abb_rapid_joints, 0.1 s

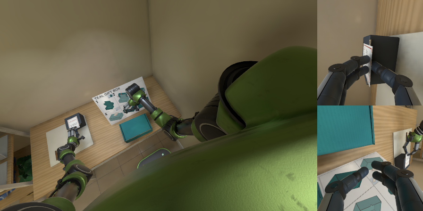R joints -14 11 88 0 -99 -71, 531 -18 1005, 5 64 -76, 7 76 64, 5, tips 0 -12 146, 12 11 147, -12 11 147. L joints 32 20 40 42 -37 -70, 657 422 906, 97 -16 -21, -21 3 -98, 0, tips 0 8 146, 12 -8 147, -12 -8 147. Torso joints 824. Base. Camera 89 -31 1810, 39 -24 -89, -52 -86 0
T_ROB_R: MoveAbsJ [-14.3,11.4,87.6,0.1,-98.9,-70.8], vmax, fine, tool0;
T_ROB_R: g_MoveTo 5.4;
T_ROB_R: Set_thumb [0.0,-11.6,145.6];
T_ROB_R: Set_index [11.5,10.9,146.7];
T_ROB_R: Set_middle [-11.5,10.9,146.6];
T_ROB_L: MoveAbsJ [31.9,19.8,40.3,42.0,-37.4,-70.0], vmax, fine, tool0;
T_ROB_L: g_MoveTo 0.0;
T_ROB_L: Set_thumb [0.0,7.9,145.5];
T_ROB_L: Set_index [11.5,-8.5,146.6];
T_ROB_L: Set_middle [-11.5,-8.5,146.8];
Set_torso [823.9];
Set_base [0.0,0.0,0.0];

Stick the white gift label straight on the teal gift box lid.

T_ROB_R: MoveAbsJ [-14.3,10.2,88.8,0.1,-98.8,-70.8], vmax, fine, tool0;
T_ROB_R: Set_thumb [0.0,-11.7,145.9];
T_ROB_R: Set_index [11.5,11.0,146.9];
T_ROB_R: Set_middle [-11.5,10.9,146.4];
T_ROB_L: MoveAbsJ [32.4,15.9,49.4,38.2,-41.6,-65.3], vmax, fine, tool0;
T_ROB_L: g_MoveTo 0.5;
T_ROB_L: Set_thumb [0.0,-1.1,140.5];
T_ROB_L: Set_index [11.5,-1.5,143.6];
T_ROB_L: Set_middle [-11.5,-0.5,143.8];
